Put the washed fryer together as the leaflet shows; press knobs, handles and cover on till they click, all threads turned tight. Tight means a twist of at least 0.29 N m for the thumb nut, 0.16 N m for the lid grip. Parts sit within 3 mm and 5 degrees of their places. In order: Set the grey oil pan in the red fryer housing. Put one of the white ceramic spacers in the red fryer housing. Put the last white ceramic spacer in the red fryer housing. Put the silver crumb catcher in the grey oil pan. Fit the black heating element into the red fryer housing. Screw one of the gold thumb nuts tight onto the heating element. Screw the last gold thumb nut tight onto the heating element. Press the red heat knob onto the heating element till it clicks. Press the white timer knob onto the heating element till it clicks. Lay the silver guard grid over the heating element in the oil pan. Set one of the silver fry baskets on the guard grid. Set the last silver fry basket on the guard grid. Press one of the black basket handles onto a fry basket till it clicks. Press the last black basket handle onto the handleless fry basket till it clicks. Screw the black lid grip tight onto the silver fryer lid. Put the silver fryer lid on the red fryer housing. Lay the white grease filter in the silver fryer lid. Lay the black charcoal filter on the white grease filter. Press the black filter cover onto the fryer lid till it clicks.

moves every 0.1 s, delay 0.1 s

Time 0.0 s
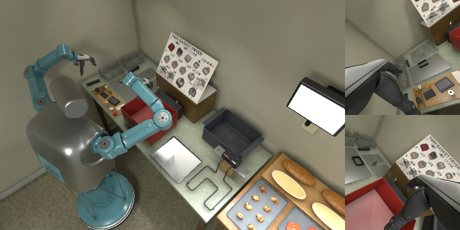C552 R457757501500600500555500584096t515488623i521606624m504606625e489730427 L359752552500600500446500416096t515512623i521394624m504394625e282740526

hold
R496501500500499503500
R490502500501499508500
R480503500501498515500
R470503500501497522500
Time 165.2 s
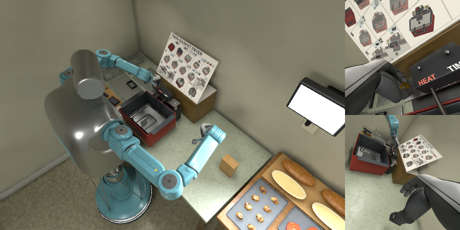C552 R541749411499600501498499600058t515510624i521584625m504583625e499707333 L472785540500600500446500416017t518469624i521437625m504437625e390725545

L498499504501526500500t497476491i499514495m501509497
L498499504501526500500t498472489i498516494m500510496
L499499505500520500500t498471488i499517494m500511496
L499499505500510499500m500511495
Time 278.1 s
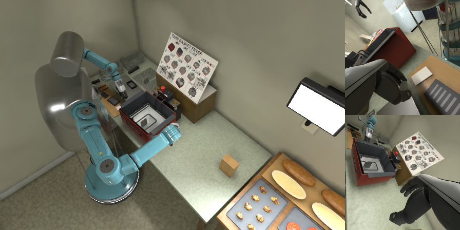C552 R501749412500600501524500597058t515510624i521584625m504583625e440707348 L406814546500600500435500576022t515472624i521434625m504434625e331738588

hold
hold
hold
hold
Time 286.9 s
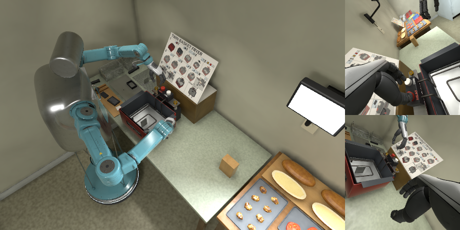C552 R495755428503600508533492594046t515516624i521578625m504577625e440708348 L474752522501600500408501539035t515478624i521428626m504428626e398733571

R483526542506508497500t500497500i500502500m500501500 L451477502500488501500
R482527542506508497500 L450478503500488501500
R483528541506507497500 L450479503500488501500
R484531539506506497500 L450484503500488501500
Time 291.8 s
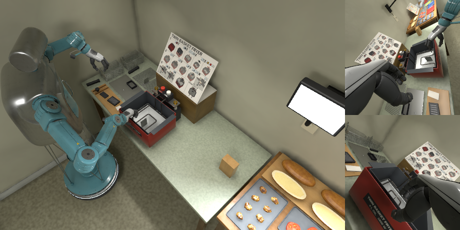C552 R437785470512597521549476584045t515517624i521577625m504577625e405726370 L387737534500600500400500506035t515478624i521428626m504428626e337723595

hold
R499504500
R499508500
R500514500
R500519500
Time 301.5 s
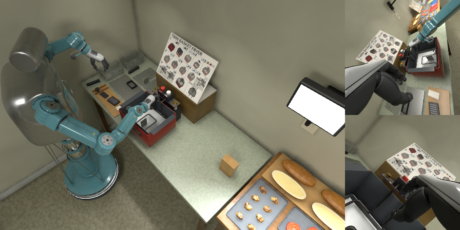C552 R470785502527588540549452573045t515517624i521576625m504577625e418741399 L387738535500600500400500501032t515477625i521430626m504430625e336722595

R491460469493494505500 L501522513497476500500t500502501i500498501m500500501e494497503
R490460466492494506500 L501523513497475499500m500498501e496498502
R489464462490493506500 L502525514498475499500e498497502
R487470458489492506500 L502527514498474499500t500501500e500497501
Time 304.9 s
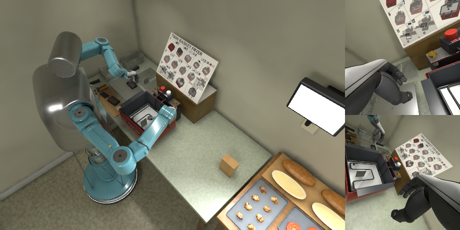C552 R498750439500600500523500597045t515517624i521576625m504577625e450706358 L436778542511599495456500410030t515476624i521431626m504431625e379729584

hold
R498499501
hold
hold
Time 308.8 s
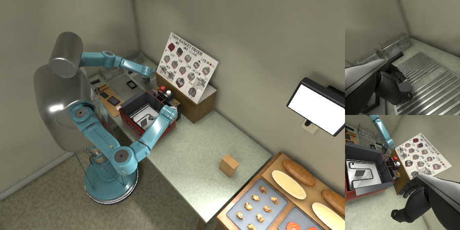C552 R498749439500600500523500597045t515517624i521576625m504577625e453706358 L448822602520597517566500425030t515476624i521431626m504431625e389746570

hold
Lt500495500i500506500m500505500
hold
Lt500495500i500506500m500505500
Lt500495500i500506500m500505500
Lt500496500i500506500m500505500
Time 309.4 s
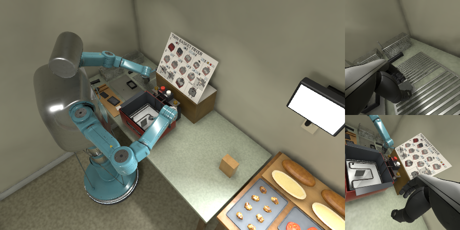C552 R498749439500600500523500597045t515517624i521576625m504577625e453706358 L448822602520597517566500425019t515471624i521437626m504436625e389746570

Lt500496500i500507500m500505500
Lt500495500i500502499m500505500
L500500500t500495500m500505500
Lt500495500m500505500
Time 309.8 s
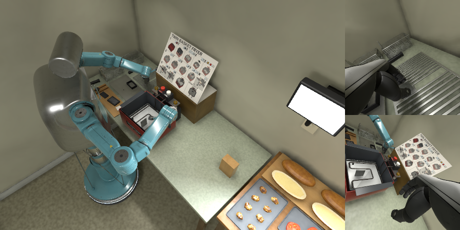C552 R498749439500600500523500597045t515517624i521576625m504577625e453706358 L447822602520597517566500425008t515466625i521443626m504442625e389746570

Lt500495500m500505500
Lt500495500m500500499
hold
Lt502481492i500511496m500507496
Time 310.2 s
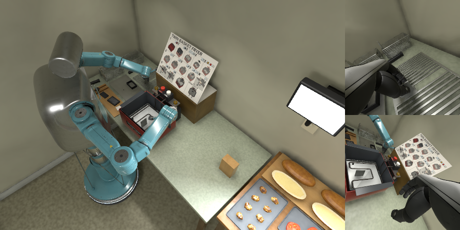C552 R498749439500600500523500597045t515517624i521576625m504577625e453706358 L447822602520597517566499425003t515461625i521442625m504444625e389746570

Lt505465480i499523489m501515493
Lt508455467i498531482m501521489
Lt507456468
L500499500
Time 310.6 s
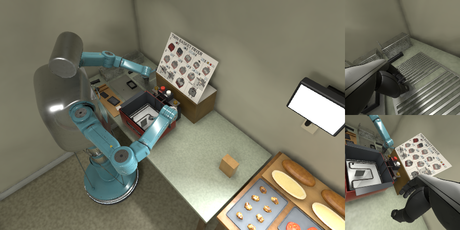C552 R498749439500600500523500597045t515517624i521576625m504577625e453706358 L447822602519597517566500425000t516457623i521445624m505445625e389746570

L500497500m500520489
L500490500
L500482500
L500475500
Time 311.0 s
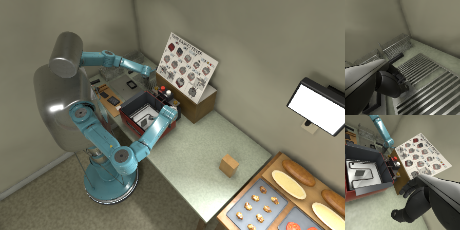C552 R499749439500600500523500597045t515517624i521576625m504577625e453706358 L447819602519597517566500425000t516457623i521445624m505446625e389746571

L500471500e496485513
L500475500
L500487500
hold
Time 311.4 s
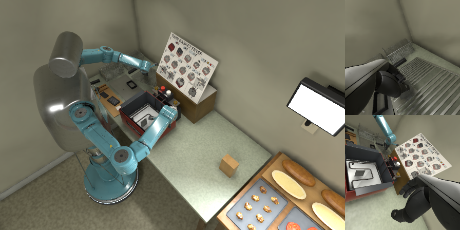C552 R498749439500600500523500597045t515517624i521576625m504577625e453706358 L447809602519597517566500425000t517457623i521444624m505447625e387741575

hold
L499496500
L497490499
L494482499
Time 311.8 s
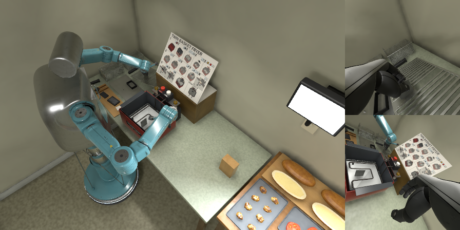C552 R499749439500600500523500597045t515517624i521576625m504577625e453706358 L447808602519597516566499425000t517457623i521444624m505447625e386740576

L490475499
L486466500
L482459499t505457469i498530481m501517490
L482452495e481479518
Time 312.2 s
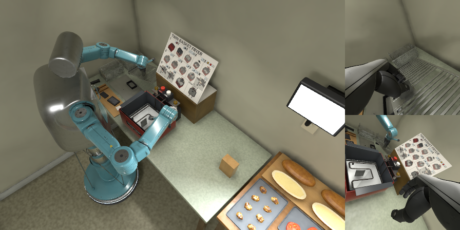C552 R499749439500600500523500597045t515517624i521576625m504577625e453706358 L442797601520597516566499425000t517457623i521444624m505447625e381737581

L483448490e486478515
L487444490500499500500e492468513
L490443491e498452512
L491442489500499500500e499440510
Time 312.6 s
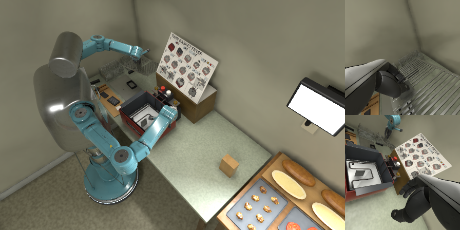C552 R498749439500600500523500597045t515517624i521576625m504577625e453706358 L436775598520597517566499425000t517457623i521444624m503447624e374727588

L491443486e501437504
L491444484500499501500t504457470i498531481e500439499
L491444483e498443494
L490445482e496446491
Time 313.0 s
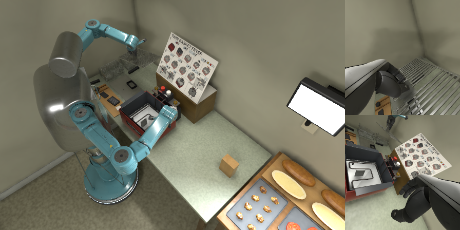C552 R498749439500600500523500597045t515517624i521576625m504577625e453706358 L432751592519597517567500426000t517457623i521445624m503448624e374702590

L490448480500501500500e493450489
L492459478501508500500e491457489
L496473477501516500500e489465490
L501485479501520500500e490471490
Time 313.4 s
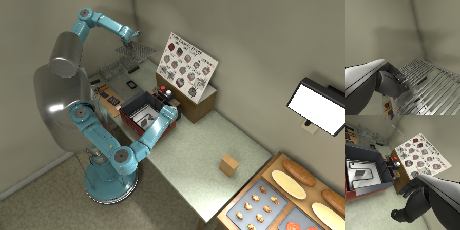C552 R498749439500600500523500597045t515517624i521576625m504577625e453706358 L428732583521597516561500421000t517457623i521445624m503447624e371681587

L505491481501521500500e492476490
L507494482501522501500e493485494
L507495483501522500500e493493498
L507495484501521499500
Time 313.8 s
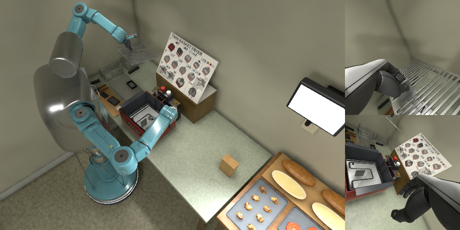C552 R499749439500600500523500597045t515517624i521576625m504577625e453706358 L430729575524597510533502406000t517457623i521445624m503447624e367672583

L508495484501521499500t503458470
L508495484501522500500
L507495484501522499500
L506495483501521499500
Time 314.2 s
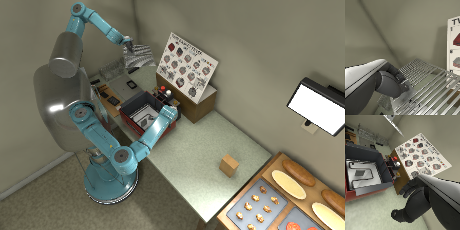C552 R499749439500600500523500597045t515517624i521576625m504577625e453706358 L434728568526596504502503400000t516457623i521445624m503447624e365671583

L505495483501521499500
L505495483501522499500
L506496484500522499500
L509498485500521499500
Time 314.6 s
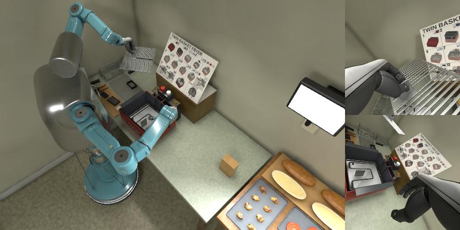C552 R499749439500600500523500597045t515517624i521576625m504577625e453706358 L436726560527596497471505405000t516457623i521445624m503447624e361672585

L511500486500521499500
L512502488501520498500
L512503490500518498500
L511504493500515499500
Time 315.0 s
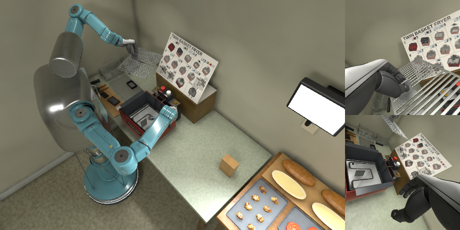C552 R499749439500600500523500597045t515517624i521576625m504577625e453706358 L441726554526596489444506418000t516457623i521445624m503447624e359676587

L509503495500512499500
L506503496500508499500
L504501497499505499500
L502500499
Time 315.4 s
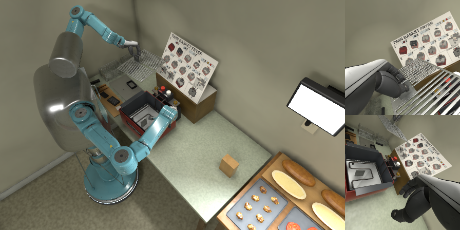C552 R499749439500600500523500597045t515517624i521576625m504577625e453706358 L444728552525596485431507428000t516457623i521445624m503447624e359679589

Lt502458470i498531480
hold
hold
hold
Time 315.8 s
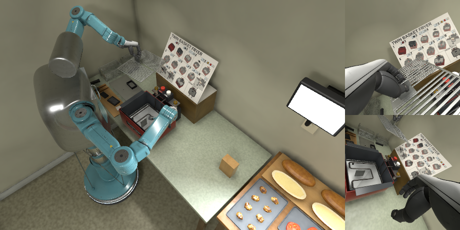C552 R498749439500600500523500597045t515517624i521576625m504577625e453706358 L445728552525596484431507428000t516458623i521445624m503447624e359679589

hold
L499499500
hold
L499499500
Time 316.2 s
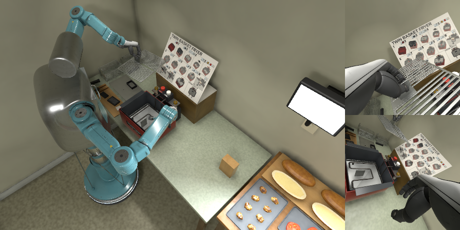C552 R499749439500600500523500597045t515517624i521576625m504577625e453706358 L445728552525596485431507428000t516458623i521445624m503447624e359679589

hold
hold
B501497498
B504486493
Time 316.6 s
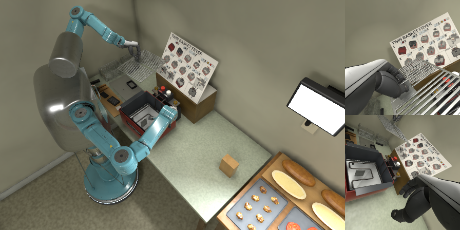C552 R498749438500600500524500597045t515517624i521576625m504577625e453706358 L444728552525596485431507428000t516458623i521445624m503447624e359679589

B509471485
B513458478
B516450474
B517447473
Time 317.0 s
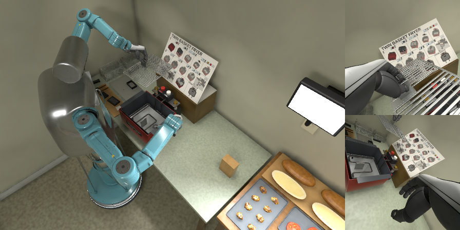C552 R507749421500600499528500596045t515517624i521576625m504577625e456706346 L459728537524596483427507432000t516458623i521445624m503447624e372679581

B516450475
B513458479
B509470484
B504484491
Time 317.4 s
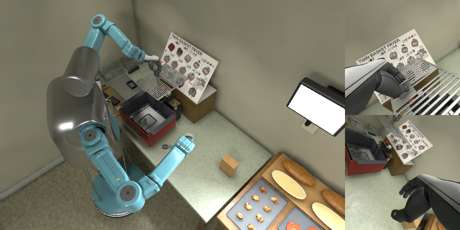C552 R519750394500600500535500594045t515517624i521576625m504577625e463706322 L479728514523596482422507437000t516458623i521445624m503447624e396679563

B503492495
Lt502458471i498531480 B507487492
B513473484
B519459476
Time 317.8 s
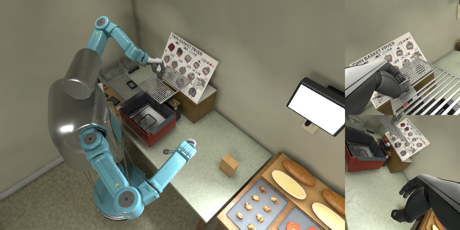C552 R521748388500600499538501593045t515517624i521576625m504577625e464706315 L484728508523595480421507439000t516458623i521445624m503447624e404679557

B522451472
B523449471
B521454473
B516464479
